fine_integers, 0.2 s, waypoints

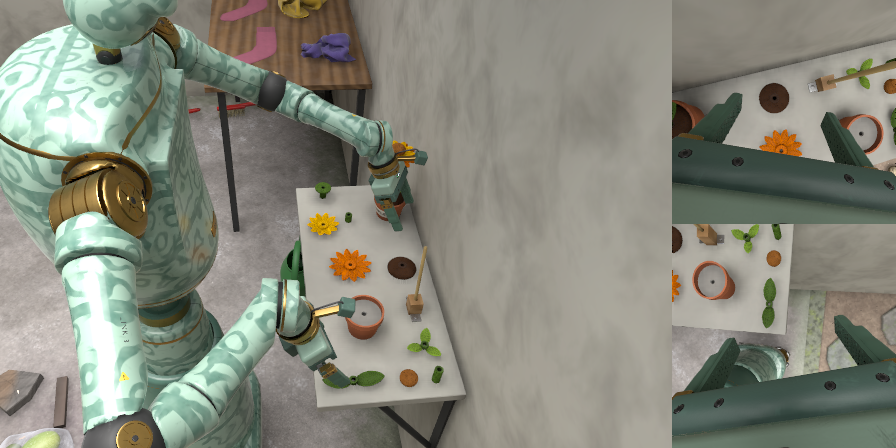R 358 -284 250, 42 14 -90, 29 -96 -1, 110. L 570 110 207, 40 -19 -90, -43 -90 1, 92. Base. Camera 277 -825 1131, 10 70 -71, 99 -10 5
35830,-28408,24975,-29570,-4420,-6790,11000,56963,11005,20654,28907,-6460,6688,9200,0,0,0

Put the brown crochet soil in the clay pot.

35828,-28408,19463,-29555,-4436,-6929,11000,56933,10993,15150,28893,-6464,6695,9200,19,-6,-1
